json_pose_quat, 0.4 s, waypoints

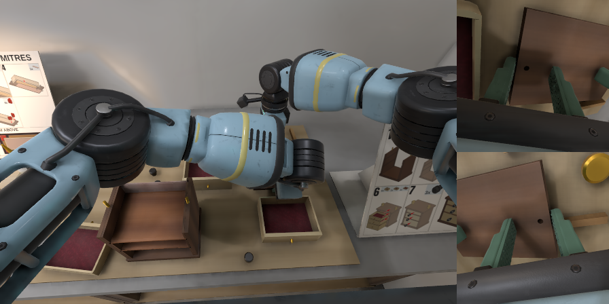R 617 -150 44, -14 0 -99, 99 0 -14, 44. L 485 -150 31, 40 0 -92, 92 -1 40, 42. Base. Head -3 50. Camera 184 -4 522, 64 -3 -77, -5 -100 0
{"right": {"position": [0.617, -0.150, 0.044], "rotation": [0.048, -0.707, -0.704, 0.050], "gripper": 0.044}, "left": {"position": [0.485, -0.150, 0.031], "rotation": [0.143, 0.696, 0.689, 0.144], "gripper": 0.042}, "base": [0.000, 0.000, 0.000], "head": [-0.052, 0.874]}

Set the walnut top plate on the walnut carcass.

{"right": {"position": [0.606, -0.144, 0.075], "rotation": [0.059, -0.704, -0.705, 0.061], "gripper": 0.042}, "left": {"position": [0.490, -0.140, 0.066], "rotation": [0.155, 0.687, 0.692, 0.157], "gripper": 0.040}, "base": [0.000, -0.001, 0.000], "head": [-0.054, 0.874]}
